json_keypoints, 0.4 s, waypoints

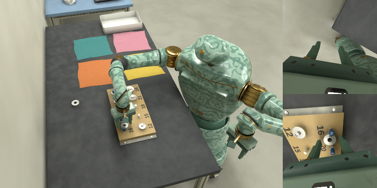R 606 -208 54, 0 0 -100, 91 -43 0, 54. L 460 300 153, -1 1 -100, -34 -94 -1, 57. Base. Camera 1147 354 1078, -53 -44 -72, -64 77 0
{"right": {"points": [605.5, -208.2, 174.4, 572.6, -192.0, 54.3, 639.2, -223.3, 54.4]}, "left": {"points": [461.1, 298.6, 272.6, 446.6, 263.4, 152.5, 473.0, 336.1, 152.9]}, "base": [0.0, 0.0, 0.000]}

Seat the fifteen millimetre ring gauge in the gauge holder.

{"right": {"points": [605.4, -207.6, 159.8, 572.7, -191.4, 39.7, 639.3, -222.6, 39.9]}, "left": {"points": [461.2, 298.6, 272.6, 446.6, 263.3, 152.5, 473.1, 336.1, 152.8]}, "base": [0.1, 0.1, 0.000]}
